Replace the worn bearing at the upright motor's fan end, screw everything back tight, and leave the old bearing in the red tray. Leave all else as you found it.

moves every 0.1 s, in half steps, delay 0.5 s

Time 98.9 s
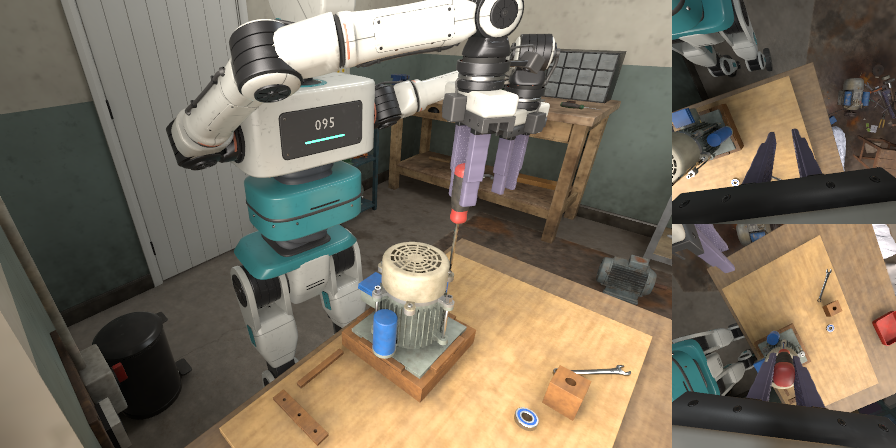C529 R552568395500600500497500400029e478513390 L589585440500600500582500557030e604533512

R498498499500604500500e496482517
R498498499500604500500
R500500500500602500500
R499502502500596500500
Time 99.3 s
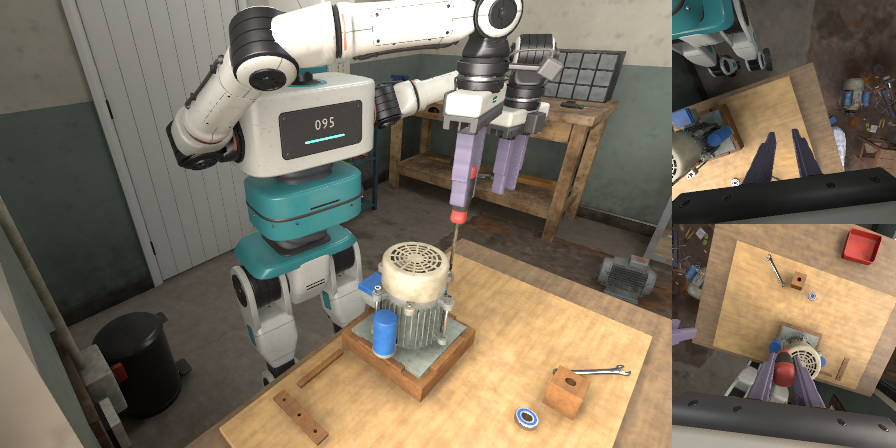C529 R552568395500600500427500432029e477509392 L589585440500600500582500557030e604533512

R498506499500560500500
R498510499
R500508500500502500500
R500502500500494500500
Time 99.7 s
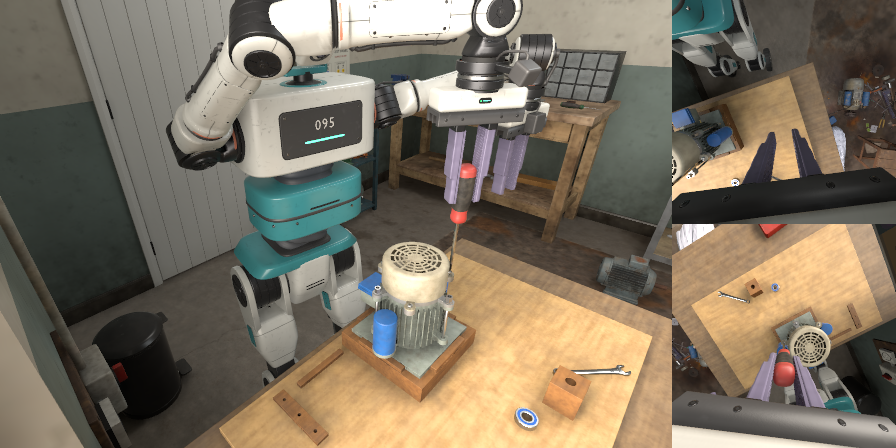C529 R552568395500600500400500504029e477506396 L589585440500600500582500557030e604533512

R503502500500456500500
R503502500500416500500
R503502500500398500500
R500502500500396500500e499512487
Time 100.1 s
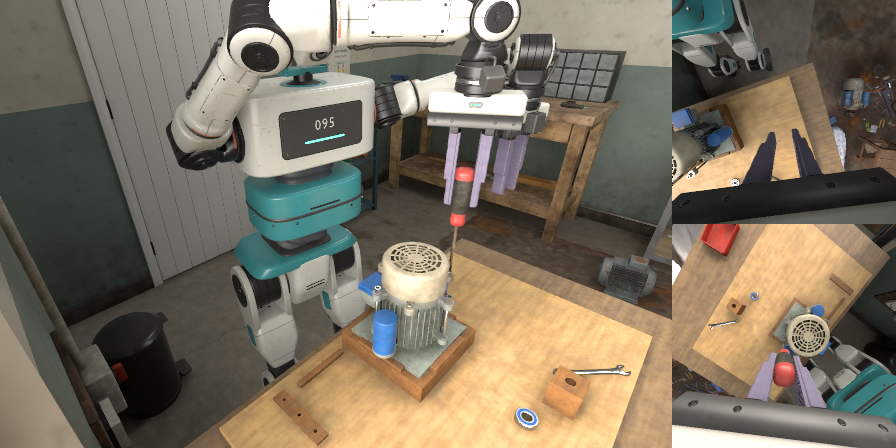C529 R551569395500600500405500530029e476505396 L589585440500600500582500557030e604533512

R500502500501396498500
R502502501500396500500
R502502501500396500500
R502502501500396500500
